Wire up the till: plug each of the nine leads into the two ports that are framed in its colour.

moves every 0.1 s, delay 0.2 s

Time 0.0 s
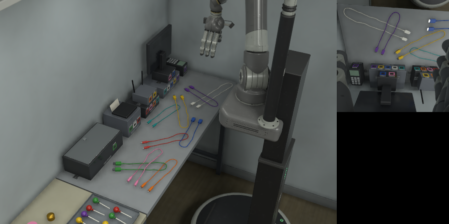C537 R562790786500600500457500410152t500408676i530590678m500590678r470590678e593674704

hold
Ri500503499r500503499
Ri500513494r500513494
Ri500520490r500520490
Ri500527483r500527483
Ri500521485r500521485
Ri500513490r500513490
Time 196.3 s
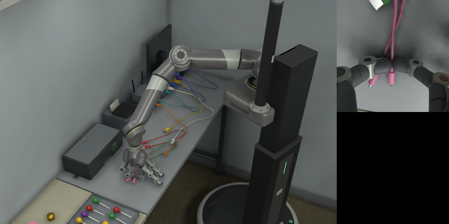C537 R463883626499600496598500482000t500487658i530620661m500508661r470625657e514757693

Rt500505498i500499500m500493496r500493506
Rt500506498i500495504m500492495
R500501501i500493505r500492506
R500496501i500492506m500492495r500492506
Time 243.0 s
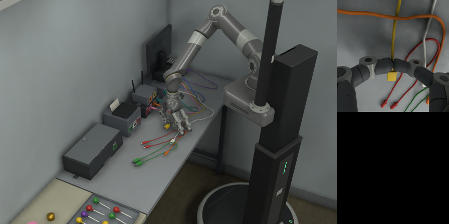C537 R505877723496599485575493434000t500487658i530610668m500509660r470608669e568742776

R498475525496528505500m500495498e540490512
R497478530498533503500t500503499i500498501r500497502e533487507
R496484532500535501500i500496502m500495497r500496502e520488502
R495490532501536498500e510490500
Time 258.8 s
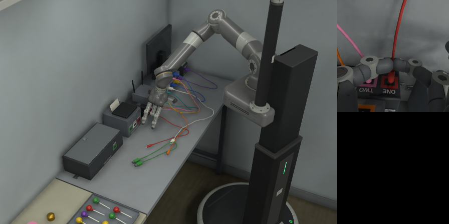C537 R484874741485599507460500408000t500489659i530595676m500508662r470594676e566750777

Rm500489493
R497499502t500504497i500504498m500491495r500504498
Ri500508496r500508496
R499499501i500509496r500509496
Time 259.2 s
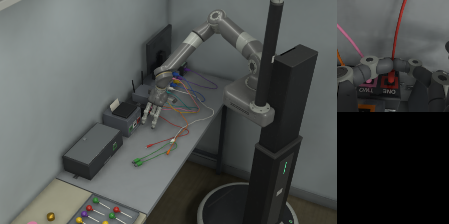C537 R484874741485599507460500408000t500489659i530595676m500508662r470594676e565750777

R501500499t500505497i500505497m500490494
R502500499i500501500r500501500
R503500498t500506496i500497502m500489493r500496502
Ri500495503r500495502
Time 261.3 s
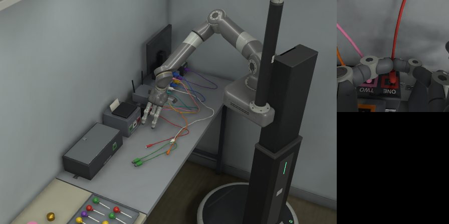C537 R484874741485599507460500408000t500489659i530595676m500508662r470595676e565749776

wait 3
R498499501
R499499500
R501499499
R505499498
R509500496
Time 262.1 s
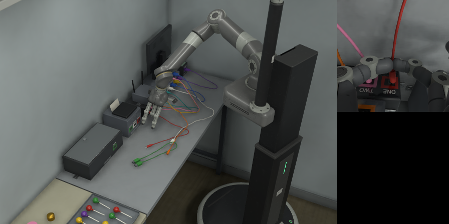C537 R484874741484599507460500408000t500489659i530595676m500508662r470595676e565749776

R511500495e507501504
R511500495e507501504
R510500495
R507500497
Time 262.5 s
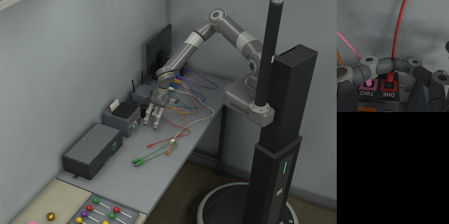C537 R487874739484598507460500408000t500489659i530595676m500508662r470595676e567749777

hold
R501500499
hold
hold
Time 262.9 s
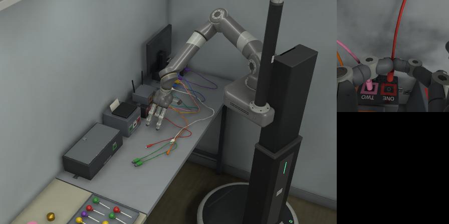C537 R491874738484598507460500408000t500489659i530595676m500508662r470595676e568749778

hold
R498500502
R495500503
R492499504
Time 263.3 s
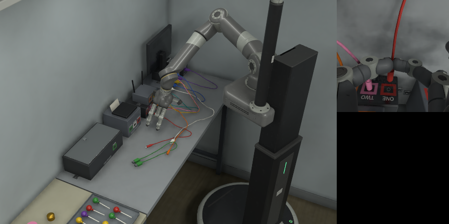C537 R491874738484599507460500408000t500489659i530595676m500508662r470595676e568749778

R491499504499499500500
R492499504
R494500503
hold
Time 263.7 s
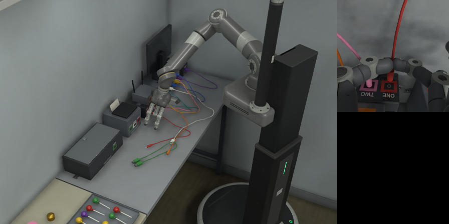C537 R488874739484599507461500408000t500489659i530595676m500508662r470595676e567749777

hold
hold
R500499501
R499499501501500501500
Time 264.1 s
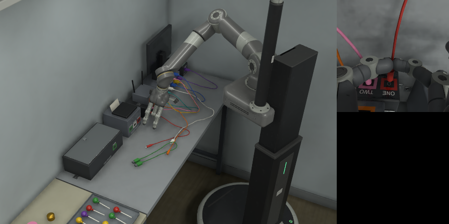C537 R486874740484599506461500408000t500489659i530595676m500508662r470595676e567749777

R497499501
R497500501
R496500502
R497500502
R497500501
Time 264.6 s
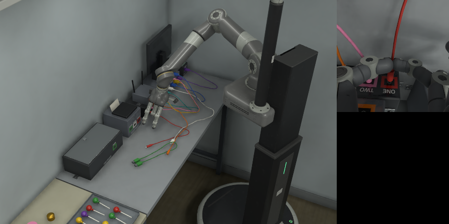C537 R485874741484598507461500408000t500489659i530595676m500508662r470595676e566749777

R497500501
hold
hold
R497499501500501499500
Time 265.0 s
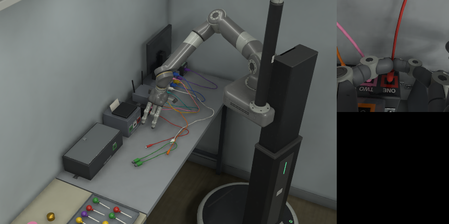C537 R484874741484598507461500408000t500489659i530595676m500508662r470595676e566749777

R496499502499501498500t500505497m500490494
R494499503499501498500m500491495
R492499504i500502499m500492495r500502499
R491499504500500499500t500504497i500504498r500504498
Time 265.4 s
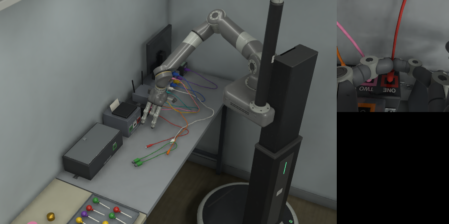C537 R484874741485599506460500408000t500489659i530595676m500508662r470595676e565749776

R492499504t500504498i500505498r500506497
Ri500506498r500506497
Ri500505498m500493496r500505497
Ri500504498r500504498
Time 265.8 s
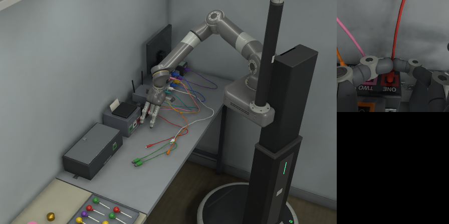C537 R482874742488599506459500409000t500488659i530598674m500508662r470598675e563750775

Ri500503498r500504498
Ri500503498
R497499502r500502499
R500499500i500502499r500502499
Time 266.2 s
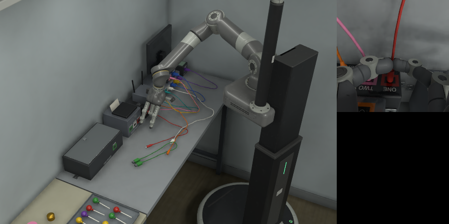C537 R482874742488599506459500409000t500488659i530604672m500508662r470604672e563750775

R501499500e503502502
R501500500t500504498
R501500500t500501498i500505497m500497496r500505497
Rt500497499i500512491m500503498r500512491
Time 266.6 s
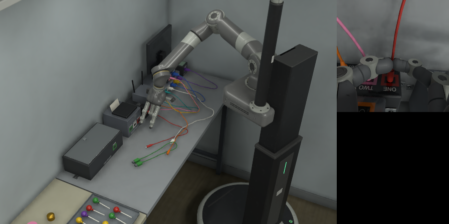C537 R483874742487599506459500409000t500488659i530607670m500508662r470607670e564750776

Rt500494499i500515489m500507498r500515489
Ri500513490r500513490
Rm500505500
hold
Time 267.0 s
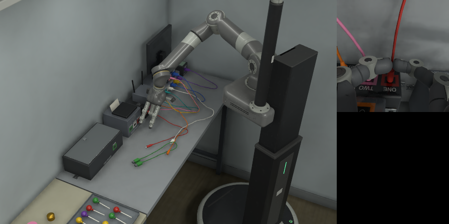C537 R483874742487599506459500409001t500486658i530618663m500511660r470618663e564750776

hold
Rt500499500
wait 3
Rt500499501
hold
hold
R501497500
R502493499
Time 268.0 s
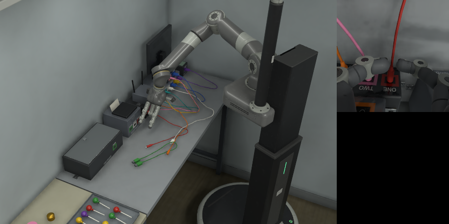C537 R483874742487599506459500409010t500482658i530625657m500515660r470624657e564750776

R504486497500499500500
R505479493500498500500t500496500m500504500
R503472485499496500500t500493500m500507500
R501468477499493500500e503480497
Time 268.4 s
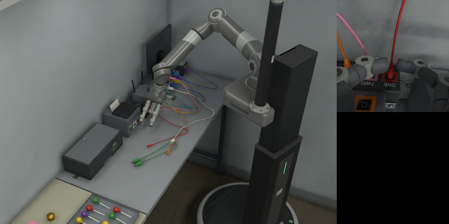C537 R484869741487599506460500408010t500482658i530625657m500516660r470624657e565748776

R497473465499488500500e494486493
R492482455499484500500e483492488
R488494447499482500500e474500484
R488504444499480500500e470507482
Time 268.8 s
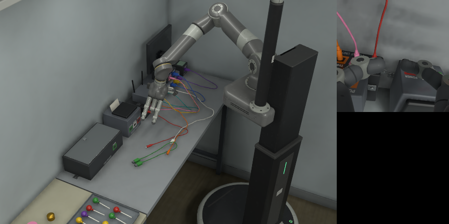C537 R484857729486599503474499403023t500476658i530625657m500522660r470624657e566740774

R488508442498479500500e468512480
R487508442498478500500e467513477
R487508441498478500500e467515475
R487509441498479500500
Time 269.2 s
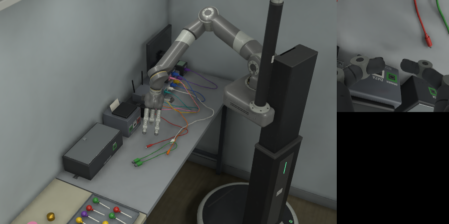C537 R478859704486599497504497400024t500475658i530625657m500522660r470624657e553742766

R487509441498479500500
R488509442498479500500e470515467
R489510446498481500500e474518469
R490512454499484500500e478518471
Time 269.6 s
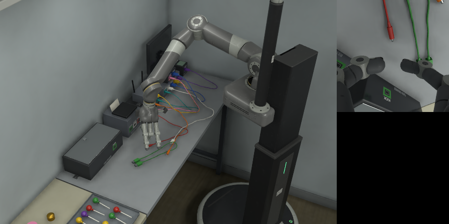C537 R472863677489599490537495407024t500475658i530625657m500522660r470624657e538747753

R493511468499488500500e484514477
R496509480499493500500
R498504491499497501500
hold
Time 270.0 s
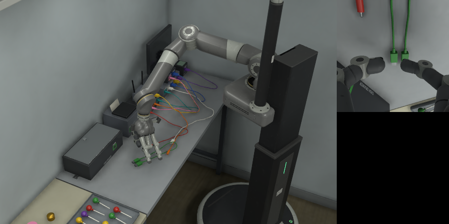C537 R468868660493599487556493418024t500475658i530625657m500522660r470624657e527755740

hold
R501500500500500500500
R500501500t500506500m500495500
R500505500500499500500
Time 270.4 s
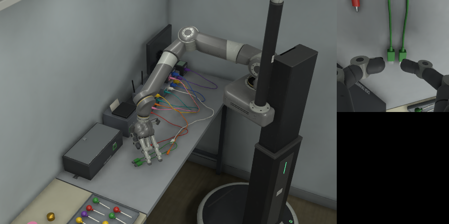C537 R468868658492599486557493418024t500475658i530625657m500522660r470624657e526756739

R500511501500498500500m500495500
R500518501500498499500t500502499i500499501m500498498r500499500
R501522501500498499500t500501500i500499500m500498500r500500499
R500521501t500500499m500497499r500499500
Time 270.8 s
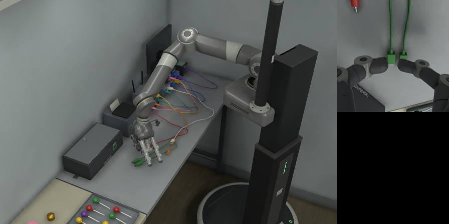C537 R468872658493599486559493420014t500481658i530625657m500517660r470624657e526757738

R500518500t500501500i500501499m500499501r500502499e499514499
R501514500t500501499i500503497m500498499r500500501
R500510500t500501500i500505496m500501500r500501500
R500506500i500505496
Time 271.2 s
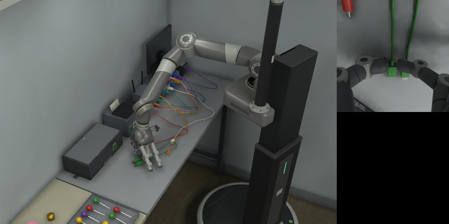C537 R468881658494599486560493420011t500481658i530621661m500515660r470625657e525763736

R500504500m500501501
R500502500i500502498
R500501500500499500500m500501501
Rt500503501m500497501
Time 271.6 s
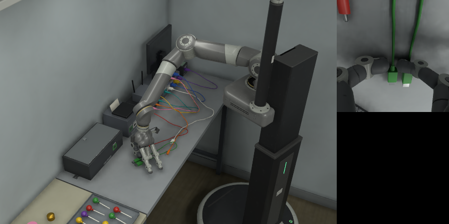C537 R468883659494599486560493420010t500482657i530624657m500516660r470624658e525765736

Rt500504501m500495501
R501501499t500504501m500495500
Rt500504500m500494499
Rt500503500m500494499
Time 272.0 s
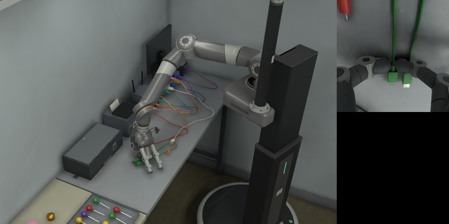C537 R468883659494599486561493421004t500485658i530624657m500513661r470623658e525765736

R500501500t500500501m500495500
Rt500500499i500499501m500497498r500501499
R500501501t500503498i500495504m500494496r500498502
Ri500493506r500496504
R500496501t500503499i500492506r500495504
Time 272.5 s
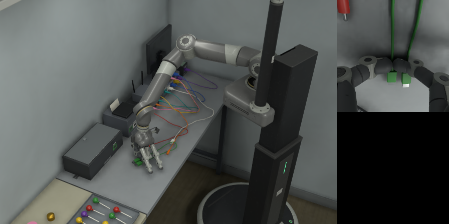C537 R468883658494599486561493421000t500487658i530624657m500509661r470623658e525765736

R500490500i500492506r500495504
R500487500i500492506r500495504
R500488500t500502499i500492505m500496498r500494504
R500492500r500496503
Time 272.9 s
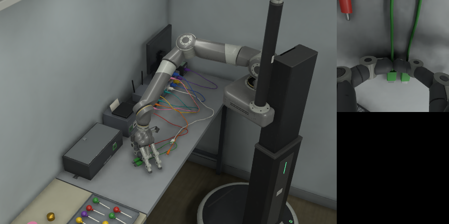C537 R468881659494599486561493421000t500487657i530615664m500509660r470618663e525764736

Rr500497502
Rr500497502
Rr500498501
R501499500r500498501
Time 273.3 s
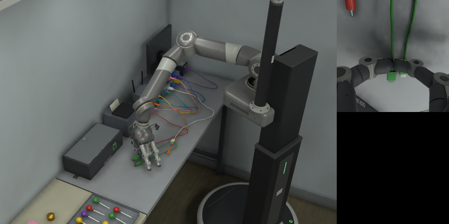C537 R468878659494599486561493421000t500487657i530607669m500509660r470611668e525761737

R501494498499500501500r500498501
R502487495499501503500r500497501e504494507
R504477492499501505500r500498501e505487508
R506467488498501507500e506478508
R508458483497500509500e508472509
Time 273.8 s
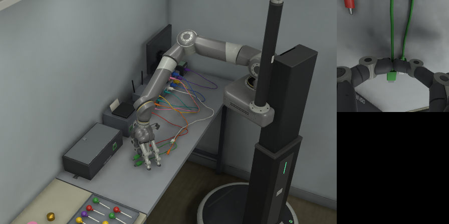C537 R468875657492599485560493421000t500487657i530607669m500509660r470608669e526760738

R510453480496499510500e509472509
R512450476495497510500e510473509
R514450473494494510500e510476507
R515452471493492509500i500499501e510480507
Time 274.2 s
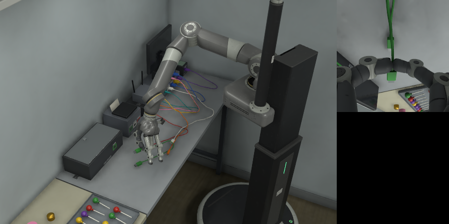C537 R471858650479596481561498421000t500487657i530607669m500509660r470607670e529749742

R516451469492491509500t500503499i500498502m500495497r500498501e510484508
R514449471492489508500i500496502r500496502e510486508
R510447475492488506500r500497502e511487509
R504444481493487505500i500499500r500499501e513488512
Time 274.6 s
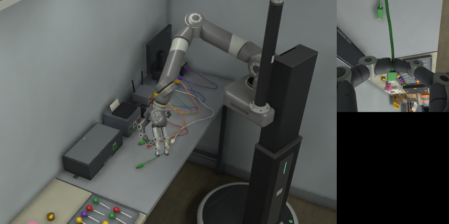C537 R478836637468589469569500428000t500487657i530607670m500509660r470607670e534739745

R500443486494487504500i500502499r500501499e513490512
R495440491494487504500i500503499r500502499e512493511
R492439495495486503500i500503499e509497510
R488439498496486502500r500502499e505500507
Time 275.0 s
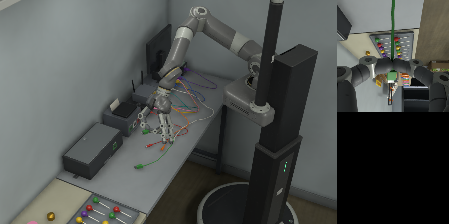C537 R480811628467583455581500442000t500487658i530604671m500509660r470605671e539733749

R486440500496487501500i500501499e502500502
R484441502497487500500e499499498
R482441503497488500500e494496491
R478444498498488500500e489493482
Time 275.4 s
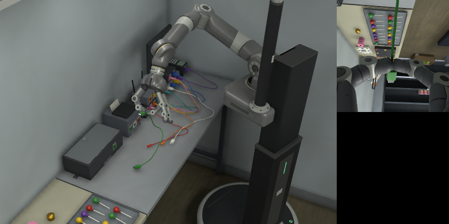C537 R476784627475579444591501460000t500487658i530607670m500509660r470607670e542731752

R475451492499488500500e483492472
R473466481499488500500
R472483475499489501500r500501500
R475505476500493501500
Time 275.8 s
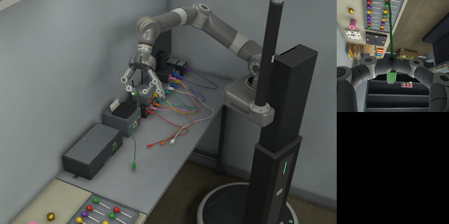C537 R467760626486577438597500478000t500487658i530608669m500509660r470607670e537728744

R480523483501496500500
R487536498501500500500e491518496
R493543514502504501500r500501499e500519515
R499546529504510500500e509513528
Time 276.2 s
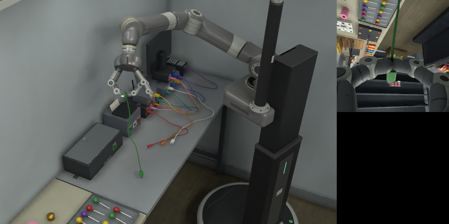C537 R457760616494577437600499490000t500487658i530608669m500509660r470608670e528730729

R503546536505516499500r500500499e516508535
R505547535506522499500r500499501e519501533
R505549532506527498500e519493526
R505548527506529497500r500499500e514487514
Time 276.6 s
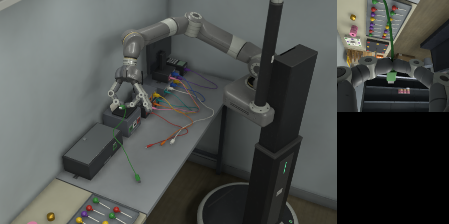C537 R455780627486580442597500476000t500487658i530608669m500509660r470609669e531736739

R504546523506530496500r500500499e508486504
R503547521506530495500r500500499e501493497
R502548519505531495500r500501500e495499492
R502551517504532495500e490501486
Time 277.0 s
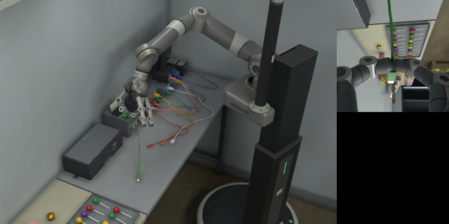C537 R457801639468586459579500438000t500487658i530608669m500509660r470607670e537732746

R502554515504534494500e485505480
R501557515503535493500e481513476
R500559515502535492500e480521477
R500558515500535491500e480529478
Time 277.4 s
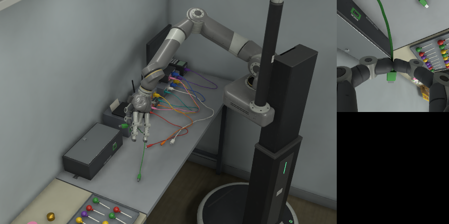C537 R457824647461590482541499409000t500487658i530608669m500509660r470608669e533734741

R499555513498535491500e483535483
R497552512497532491500e487539488
R495549511496526492500
R493542510496520495500
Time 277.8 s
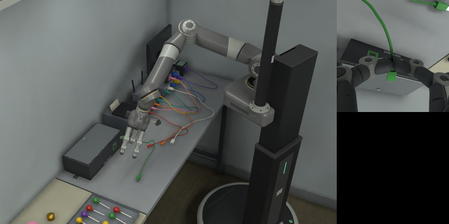C537 R457849654469595501489497401000t500487658i530608669m500509660r470608670e525746733

R492532508497513497500
R492523506498506499500
R493515504499502500500
R496508503i500499501r500499500
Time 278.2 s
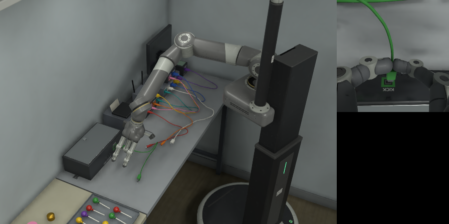C537 R454868659479598504457495410000t500487658i530608669m500509660r470608670e521760729

R499502502t500502499i500497502m500496498r500498501
R500500501i500498501
Re500503501
Ri500501499
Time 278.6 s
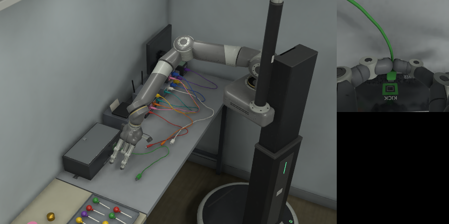C537 R452873660480598503456494411000t500487658i530607670m500509660r470607670e521763729

Rr500501499
hold
Ri500501500
R498500501
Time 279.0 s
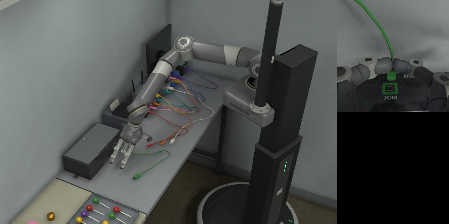C537 R452873660479598503456494410000t500487658i530606670m500509660r470606670e521764729

R496499502501500501500
R493499504503500502500
R491499505504500502500
R491500504503500502500
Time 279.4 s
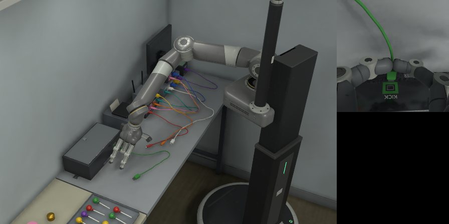C537 R451873660479598504456494410000t500487658i530607670m500509660r470607670e521764729

R493500503502499502500
hold
R499499501501500501500
hold
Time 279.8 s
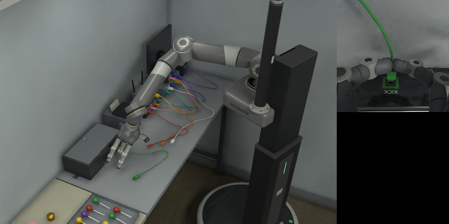C537 R448873662476597508457497410000t500487658i530607670m500509660r470607670e520763726

hold
R500500501
R499499502500500499500
R497499502
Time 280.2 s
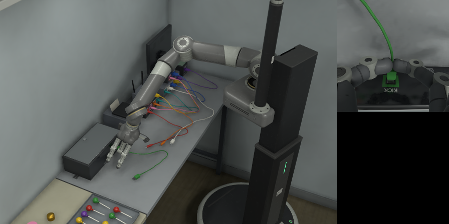C537 R447873663475596509457497410000t500487658i530607670m500509660r470607670e520762726

R496499502
R496500502
R497500502
hold
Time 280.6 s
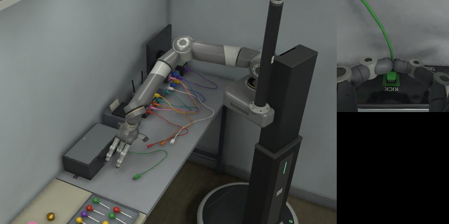C537 R446872663476597509457498410000t500487658i530607670m500509660r470607670e520762725

hold
R498500501499499498500i500498501m500495498r500498501
R497500502498498496500i500497501r500497502
R496500503497498495500
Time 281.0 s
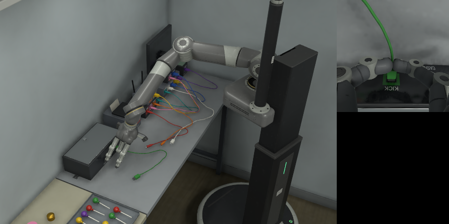C537 R446872664477597509457498410000t500487658i530607670m500509660r470607670e520763725

R494500504497499495500i500498501r500498502
R492499505498499495500r500498501
R490499506498499496500
R490499506m500496498r500500499
